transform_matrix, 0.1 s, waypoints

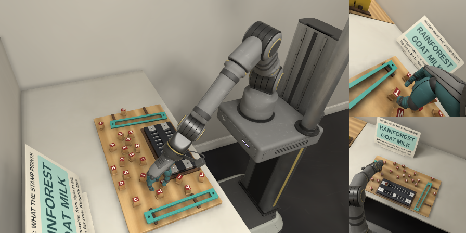R 547 177 64, 0 0 -100, 100 8 0, 16, tips 12 19 104, 13 59 105, 6 37 62. Base. Camera 732 646 754, -34 -70 -63, -92 40 5
matrix: -0.085 0.996 0.000 0.547 0.996 0.085 -0.001 0.177 -0.001 0.000 -1.000 0.064; gripper: 0.016; thumb: 0.012 0.019 0.104; index: 0.013 0.059 0.105; middle: 0.006 0.037 0.062
base: 0.000 0.000 0.000

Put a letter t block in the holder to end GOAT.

matrix: -0.082 0.997 0.002 0.548 0.997 0.082 -0.001 0.181 -0.002 0.002 -1.000 0.040; thumb: 0.012 0.020 0.104; index: 0.013 0.057 0.105
base: 0.001 0.000 0.001
